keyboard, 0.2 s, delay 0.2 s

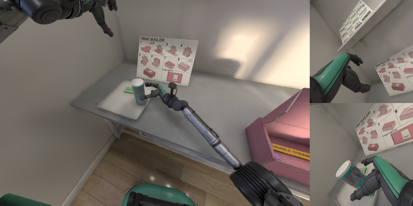R -68 379 449, -97 20 16, 16 0 99, 96, tips 15 -12 123, 24 106 124, 6 106 125, -10 41 66, -21 39 60. L -149 58 442, 11 71 70, -12 71 -70, 72, tips 15 -3 125, 23 -91 126, 7 -90 125, -10 -41 66, -21 -39 59. Base. Head 10 38. Camera 1263, -2 73 68, 100 3 0

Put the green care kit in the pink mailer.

R> a11 f4 w2 L> x1
